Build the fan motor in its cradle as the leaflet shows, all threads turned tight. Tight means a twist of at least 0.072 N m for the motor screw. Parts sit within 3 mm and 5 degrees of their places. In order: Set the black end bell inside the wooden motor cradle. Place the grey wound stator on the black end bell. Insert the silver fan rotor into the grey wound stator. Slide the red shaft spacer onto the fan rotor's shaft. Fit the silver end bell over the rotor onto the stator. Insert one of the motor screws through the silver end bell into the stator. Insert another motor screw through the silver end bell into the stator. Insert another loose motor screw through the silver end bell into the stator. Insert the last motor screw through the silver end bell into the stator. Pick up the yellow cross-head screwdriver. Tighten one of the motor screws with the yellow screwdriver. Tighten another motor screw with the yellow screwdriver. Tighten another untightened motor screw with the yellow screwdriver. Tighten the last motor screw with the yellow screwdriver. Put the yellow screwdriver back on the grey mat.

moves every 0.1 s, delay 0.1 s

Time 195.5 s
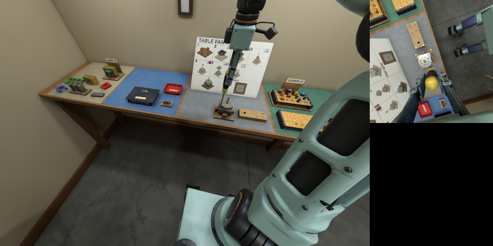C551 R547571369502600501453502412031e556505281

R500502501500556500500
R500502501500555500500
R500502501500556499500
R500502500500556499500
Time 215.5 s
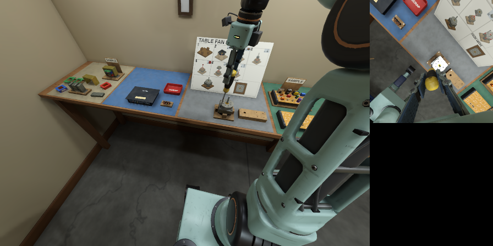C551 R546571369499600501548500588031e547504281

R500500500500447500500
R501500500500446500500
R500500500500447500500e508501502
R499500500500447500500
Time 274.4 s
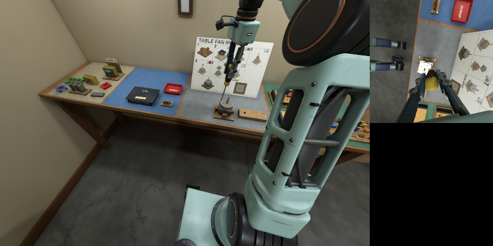C551 R550572383499600500497500600031e548511296

R500502500501554500500
R500502500500555500500
R500502500500551500500
R500502500500533500500
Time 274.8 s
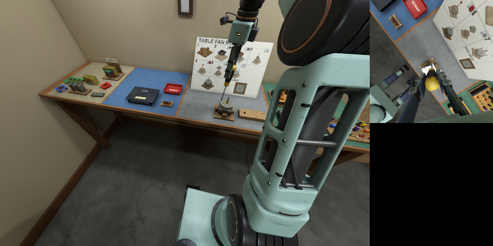C551 R550572383499600502567499575031e545510295

hold
hold
R501502500500503500500
hold
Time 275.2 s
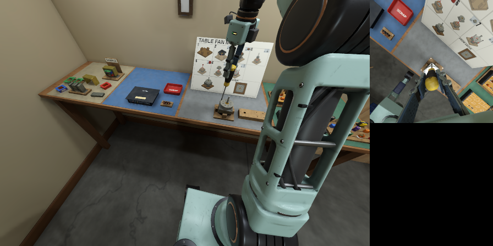C551 R550572383499600502573499568031e544510295

R500502500500501500500
R500499501499495500500
R500496501499486499500
R500495500500470499500
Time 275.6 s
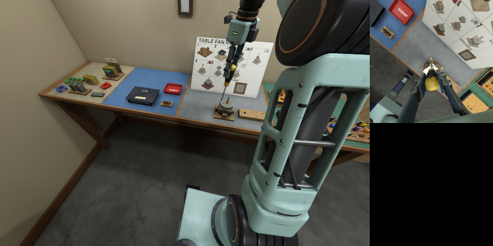C551 R550572383499600501567500575031e545510295

R500496499500456500500e509500500
R501498499500449500500
R501499500499448500500
R499498500499448499500
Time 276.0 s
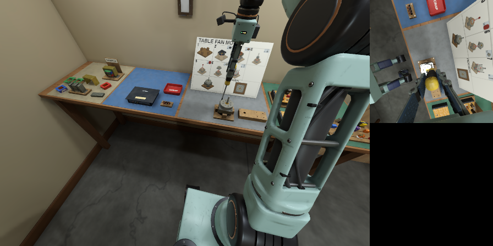C551 R550571383500600500502500600031e548511296

R500498501500447499500
R500498500500448500500
R501499499499448500500
R500499500499448499500
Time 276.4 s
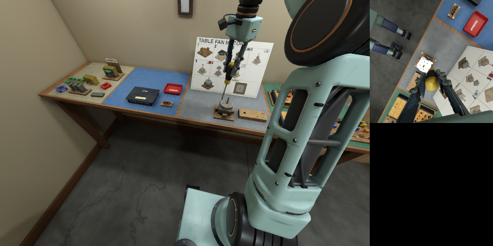C551 R550570383501600500430501572031e550511296

R500499500500448499500
R500498500500448500500
R501498500499447500500
R500499500499448499500
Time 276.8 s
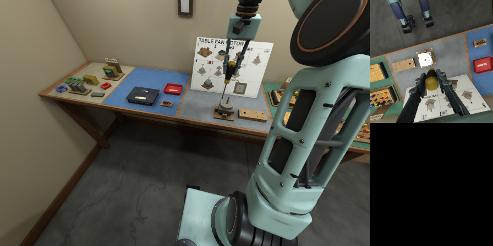C551 R550569383502600500400502502031e552512296

R500499500500448499500e509501499
R499498500500447499500
R501498500499447500500
R500499500499448500500
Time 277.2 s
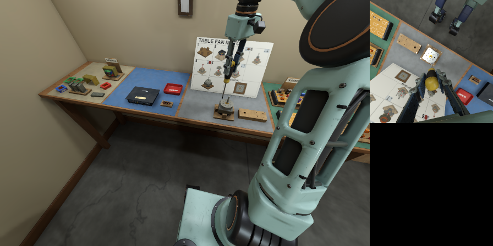C551 R550569383503600501428503430031e556512296

R500499500500448500500
R499499500500448499500
R500497500500450499500
R502493499500461500500
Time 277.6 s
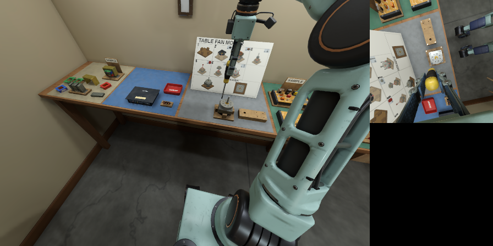C551 R550568383503600503497503400031e559512295

R505489499500474500500
R509491498500480500500
R512496496499482500500
R515499495499482500500
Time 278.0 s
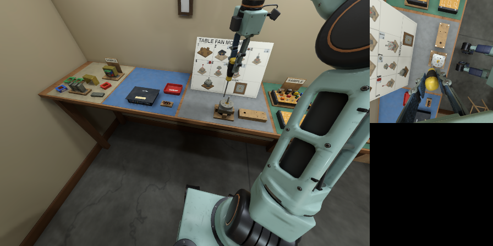C551 R554565382502600503531502405031e561513294

R515500496500482500500
R515500496500482499500
R515499495500482499500
R514500496500482500500
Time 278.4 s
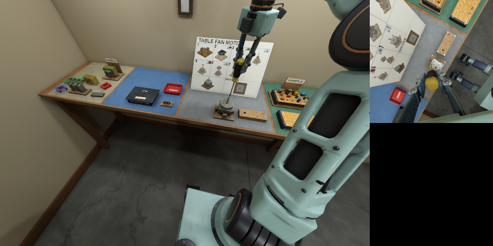C551 R560565380502600503556502417031e564512292

R513502497500483500500e511502496
R509506498500489500500
R505508498
R501507499
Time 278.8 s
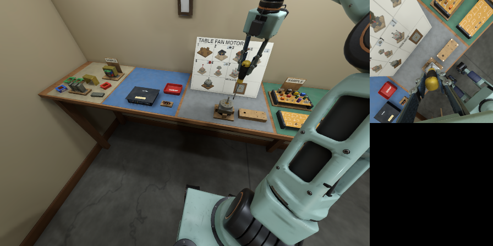C551 R564567379501600503569502428031e567512290

R500506500
R500505500
R500503500
R500501500
